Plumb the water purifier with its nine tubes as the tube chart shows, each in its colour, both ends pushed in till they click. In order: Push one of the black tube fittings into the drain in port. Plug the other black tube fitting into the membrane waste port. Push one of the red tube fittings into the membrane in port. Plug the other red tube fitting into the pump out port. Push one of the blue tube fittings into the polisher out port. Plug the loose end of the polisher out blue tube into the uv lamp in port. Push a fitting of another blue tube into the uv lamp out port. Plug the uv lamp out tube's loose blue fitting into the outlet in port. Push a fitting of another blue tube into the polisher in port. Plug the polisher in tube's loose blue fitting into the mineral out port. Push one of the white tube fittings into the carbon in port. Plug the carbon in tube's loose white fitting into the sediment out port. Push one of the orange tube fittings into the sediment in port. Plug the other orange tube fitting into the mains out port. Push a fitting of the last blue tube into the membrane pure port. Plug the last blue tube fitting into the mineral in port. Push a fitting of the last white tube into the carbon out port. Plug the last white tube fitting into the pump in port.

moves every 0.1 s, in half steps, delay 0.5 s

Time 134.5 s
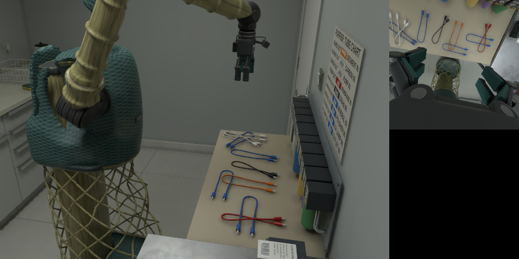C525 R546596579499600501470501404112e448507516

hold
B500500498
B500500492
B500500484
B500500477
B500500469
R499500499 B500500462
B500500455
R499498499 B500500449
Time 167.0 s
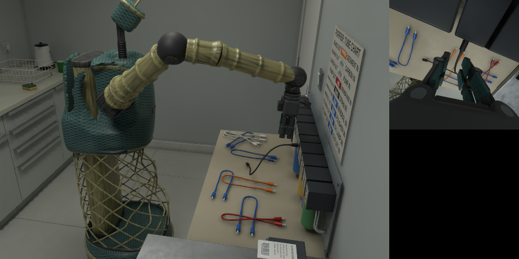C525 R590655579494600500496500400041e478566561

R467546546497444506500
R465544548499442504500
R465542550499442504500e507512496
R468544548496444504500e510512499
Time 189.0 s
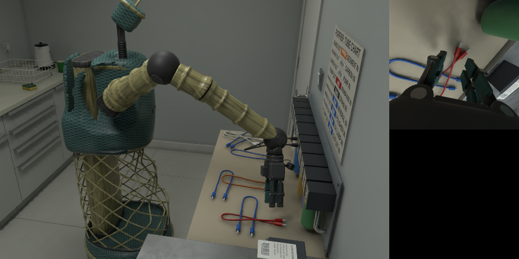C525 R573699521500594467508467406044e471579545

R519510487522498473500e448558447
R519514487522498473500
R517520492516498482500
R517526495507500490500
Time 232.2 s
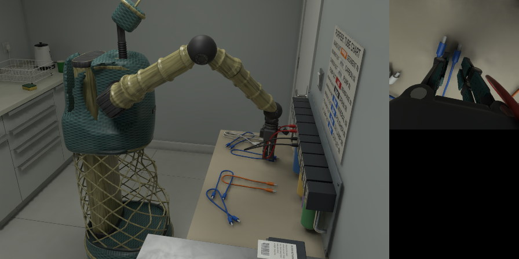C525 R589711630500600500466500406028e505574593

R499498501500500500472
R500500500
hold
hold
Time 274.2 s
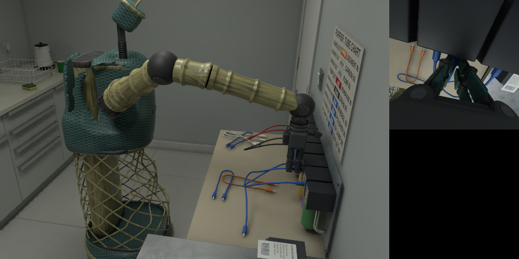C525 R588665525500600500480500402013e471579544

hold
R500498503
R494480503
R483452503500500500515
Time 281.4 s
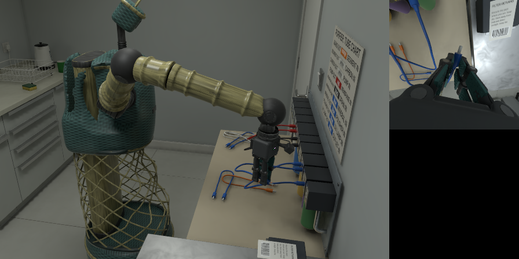C525 R555655495498600502444500417012e444574533

R530552493499492496500
R521556496
R514548497
R507526502
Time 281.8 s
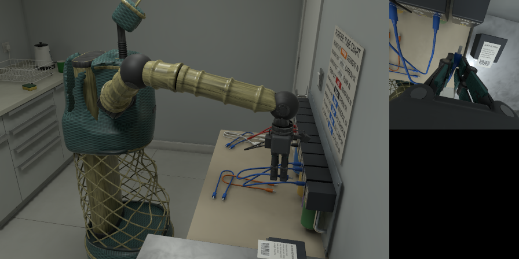C525 R567652490504600499474500403012e451579532

R501506501
hold
R497498503
hold
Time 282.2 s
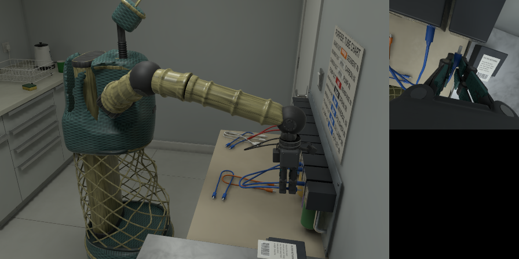C525 R573663488506600499480500402012e458585532

hold
hold
hold
hold
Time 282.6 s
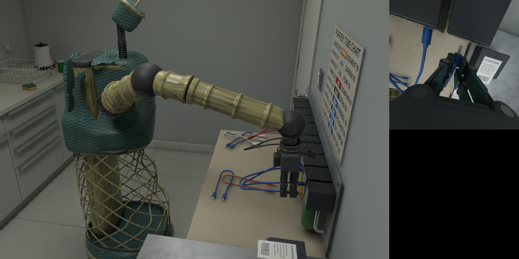C525 R574665488507600499480500402012e459586532

hold
hold
R504498499
R507498496
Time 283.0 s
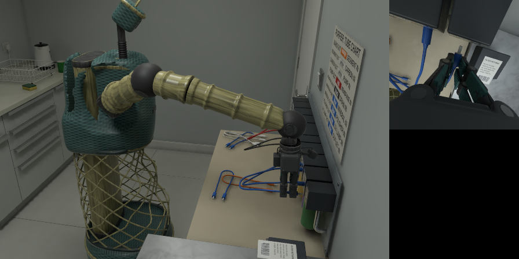C525 R574665488507600499480500402012e459586532

R509500497
R509498497
R510496499
R511496500
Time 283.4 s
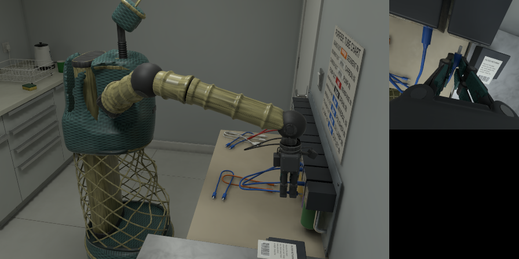C525 R574665488507600499480500402012e459586532

R513498502
R514500500
R518498499
R524498496
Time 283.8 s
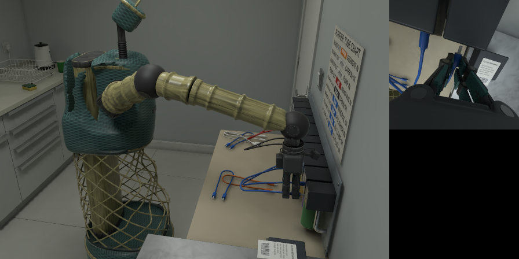C525 R576665486506600499480500402012e462587533

R530498496
R534500495
R528500495
R527500496
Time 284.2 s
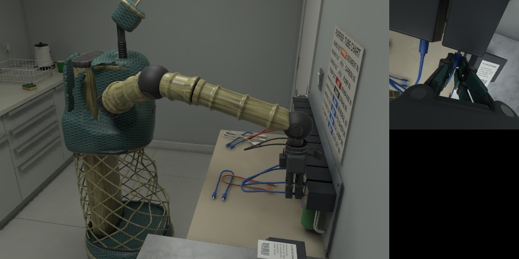C525 R579665486506600499480500402012e466589534

R513500499e487498493
R499500504
R496500504
hold
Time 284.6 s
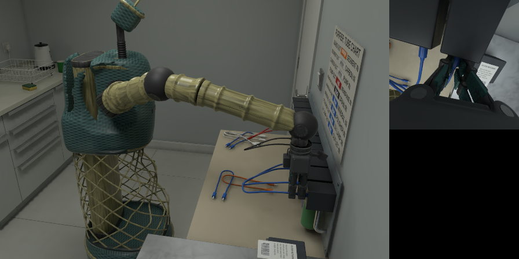C525 R580665486504600500480501402013e470591536

R499498504
hold
R497498503
R494498503
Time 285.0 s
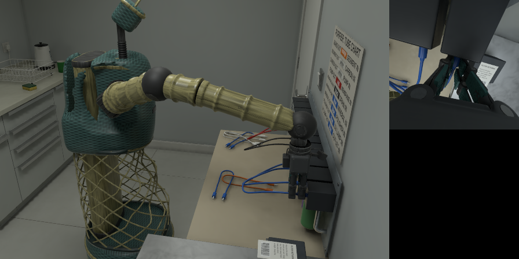C525 R580665486506600498479500402012e468590535

R493498504500500500500
hold
hold
R497496503500500500500
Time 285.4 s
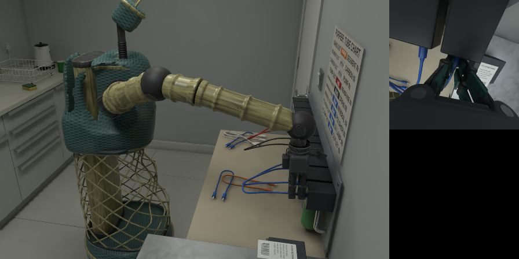C525 R580665486506600499480500402012e467589534

hold
hold
hold
R499496501
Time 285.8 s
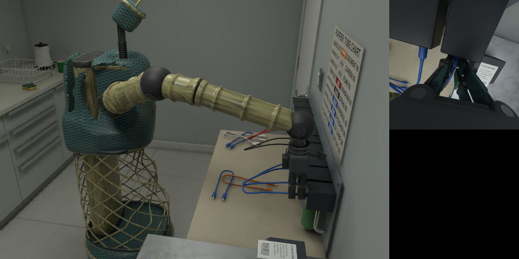C525 R580666486507600498479500402012e466589534

hold
hold
hold
R499498501
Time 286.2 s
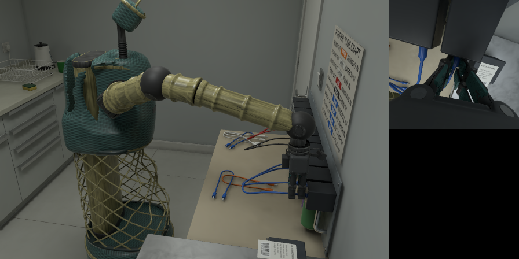C525 R580666486507600499479500402012e466590534

hold
hold
hold
R500498503500500500516
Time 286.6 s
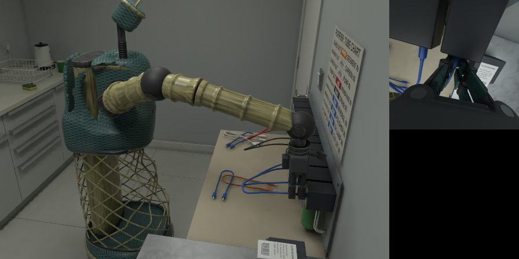C525 R580666486507600499479500402012e466590534

hold
hold
hold
R499494501
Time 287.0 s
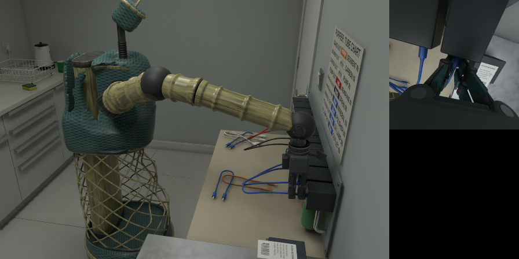C525 R580666486507600499479500402012e466590534

R490472504
R479446510500500500515
R461434526499508501500
R447438546500520503500
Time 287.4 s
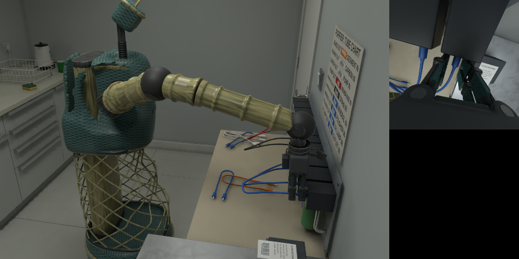C525 R580666486507600499479500402029e467590534

R438458566501528501500e422444495
R433484577501534501500e418450493
R428496581503538503500
R430496583503538503500
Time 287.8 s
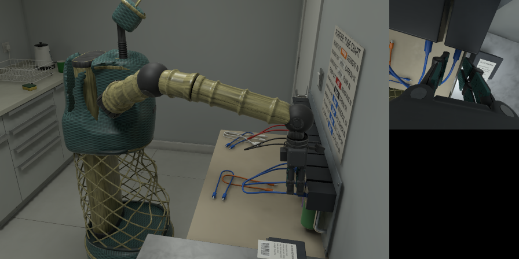C525 R577658487507600498479500402040e464586534

R430496585503538503500
R428496584503538503500e438458513
R430496583504538504500e440460516
R430496583504538504500e445458521
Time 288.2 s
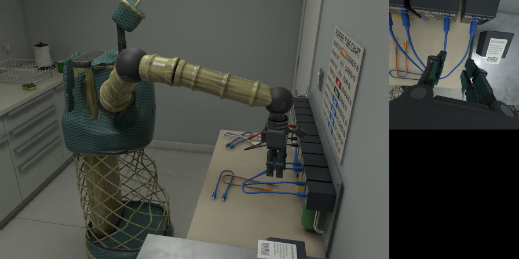C525 R561651504505600497454500411044e443571534

R431496584503538503500
R431496581503536503500
R450498560503528503500
R471502536504518501500e480486511
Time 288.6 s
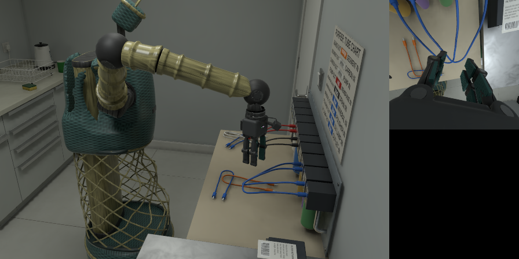C525 R548650519503600497433500425044e432563536

R483508522504512501500e487496504
R484508521501510501500e496484516
R483504525501510501500e515448558
R481500527501512501500e529422595
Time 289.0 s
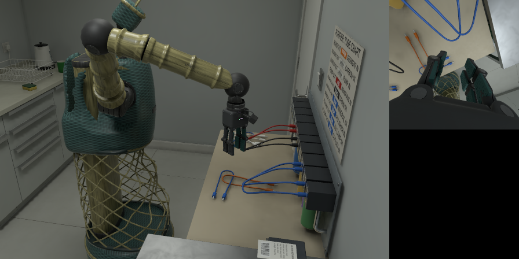C525 R533649536501600498416500446044e420553542

R483498525500512500500e526432592
R481508529500516500500e518454570
R468536539501532501500
R463568548504544501500
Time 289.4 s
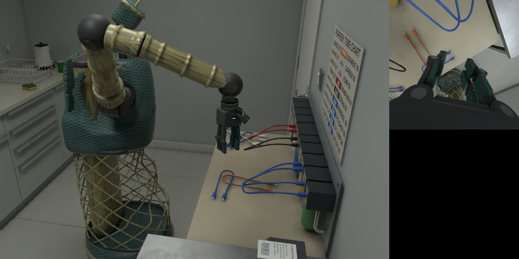C525 R529651541501600499411500454044e416549546

R474586545503546500500
R487594535503542500500e563500522
R497600523503538500500e573514507
R501604513503538500500e581522502
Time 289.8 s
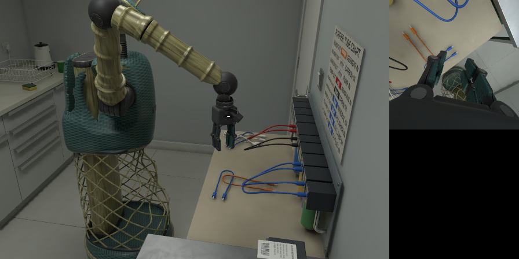C525 R525653548500600500406500466044e421535564

R503602511501536499500e583528502
R503594514501530499500
R501574510
R500552503
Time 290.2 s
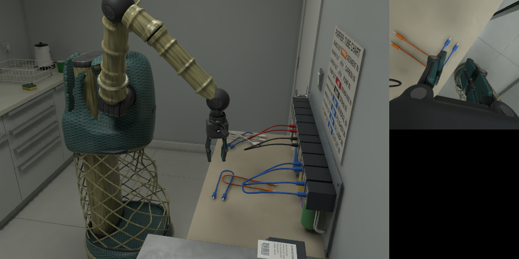C525 R520676557500600502400500502044e436533573

R500524500
R500504503500500500500
hold
hold
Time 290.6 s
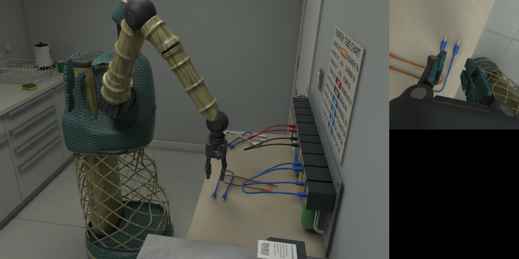C525 R520695559500600503403499523044e449538573

hold
hold
R499500499
R497500497
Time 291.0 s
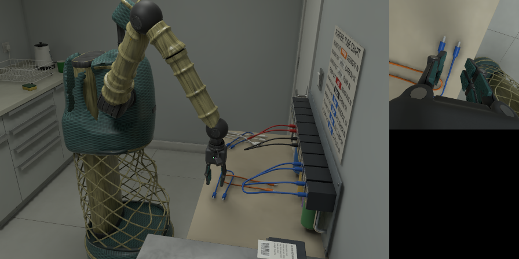C525 R520700559500600503403500523044e455541572

hold
hold
hold
R501520501497500500484
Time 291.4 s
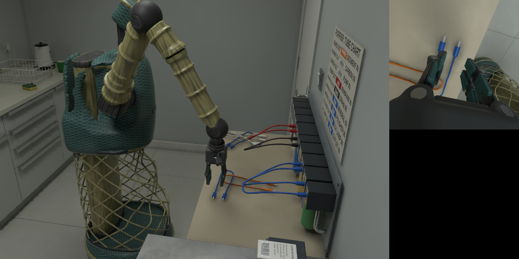C525 R520700559500600503403500523044e455541572

R501540504494502500500
R501544504494502500500
R501534504e534516506
R499526501497500500500e523516497
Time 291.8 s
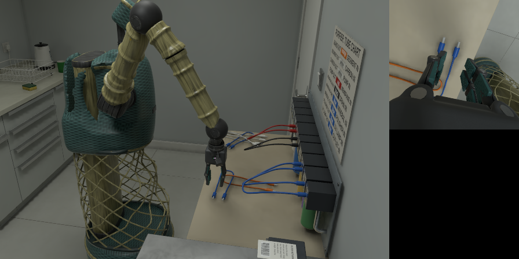C525 R520700558500600503403500523044e455541572

R499522499e518514496
R501522501500500500500e516514496
R501520501
R499512501
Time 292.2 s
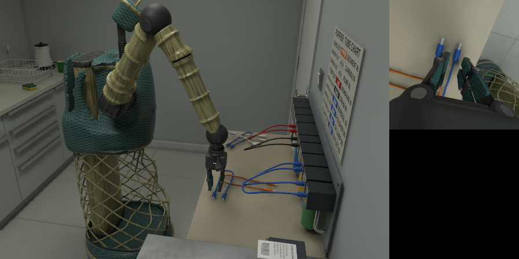C525 R520708559500600500403500524028e464544574

hold
hold
R500498500500500500472
hold
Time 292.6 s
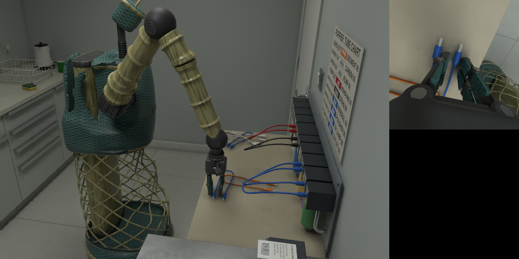C525 R520713559500600499403500524028e468548574

hold
hold
hold
hold
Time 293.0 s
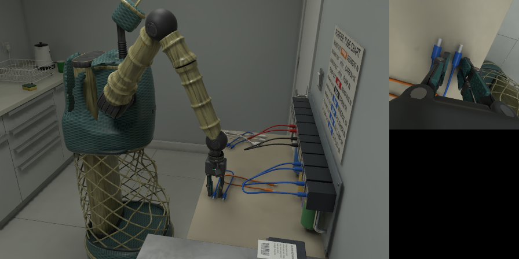C525 R520714559500600499403500524028e468548573

hold
hold
R501476504
R504452510
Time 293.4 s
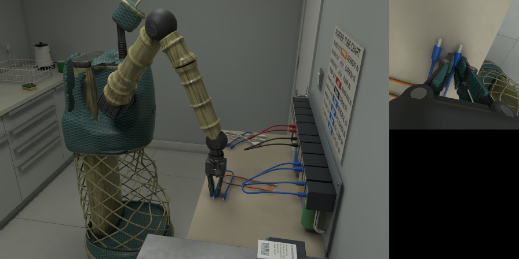C525 R520714559500600500403500524013e468548573

R508442523
R514446534
R519452540
R521458544e487476530
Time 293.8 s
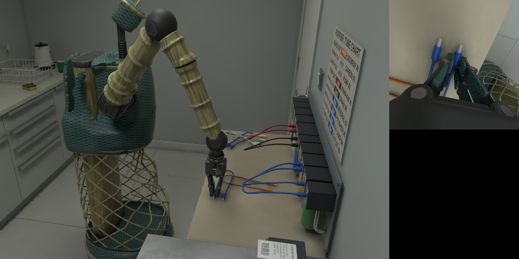C525 R520712559500600500403500524013e466547574

R523462550e493480530
R525466554e498482533
R528474557
R528480560
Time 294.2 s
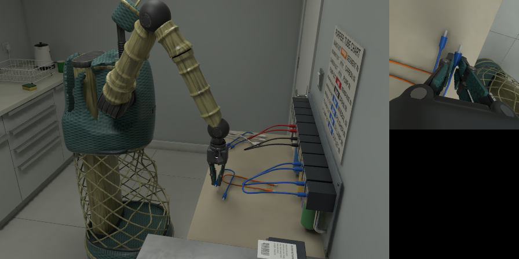C525 R523701564500600499403500524013e462541579

R529482561
R529482561
R528482563e510494533
R528482560e508494531
